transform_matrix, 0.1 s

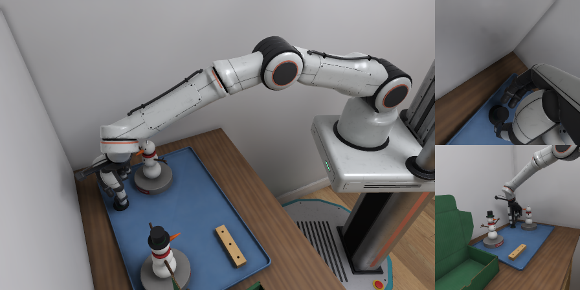R 834 135 55, -11 13 -98, 64 -74 -18, 42, tips 22 35 177, 33 98 178, 9 99 178, -14 57 94, -30 55 85. Base. Camera 544 743 814, -2 -74 -67, -100 2 1
matrix: 0.756 0.644 -0.114 0.834 0.654 -0.744 0.134 0.135 0.001 -0.176 -0.984 0.055; gripper: 0.042; thumb: 0.022 0.035 0.177; index: 0.033 0.098 0.178; middle: 0.009 0.099 0.178; ring: -0.014 0.057 0.094; little: -0.030 0.055 0.085
base: 0.000 0.000 0.000

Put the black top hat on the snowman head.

matrix: 0.765 0.634 -0.113 0.834 0.644 -0.753 0.134 0.135 0.000 -0.176 -0.984 0.039; gripper: 0.033; thumb: 0.022 0.041 0.177; index: 0.033 0.094 0.178; middle: 0.009 0.094 0.178; little: -0.030 0.055 0.084
